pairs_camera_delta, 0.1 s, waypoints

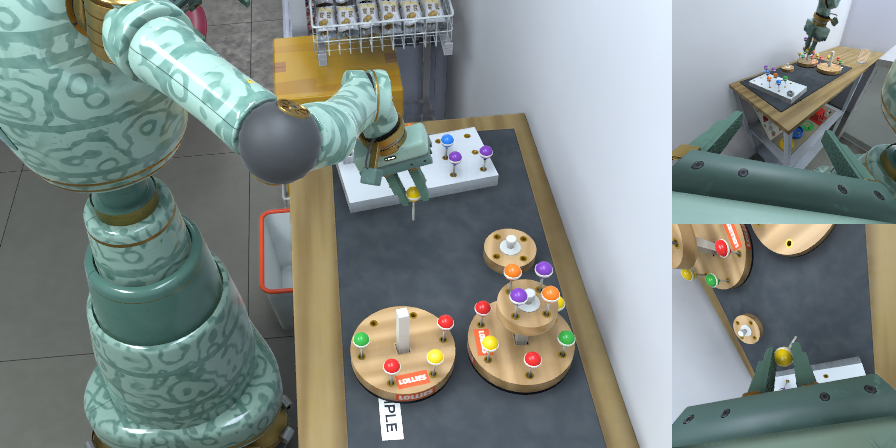R 123 -47 1311, 39 64 66, -92 23 32, 23. L -222 -401 1612, 73 66 -19, -68 68 -28, 110. Base. Camera 1095, -6 -68 -73

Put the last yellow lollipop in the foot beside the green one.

R: position x=-22 y=+41 z=-29 rotation rx=-0.1 ry=+0.2 rz=+0.6 grip=-5 | L: position x=+0 y=+0 z=+0 | base forward=+0 left=+0 turn_left=+0.0
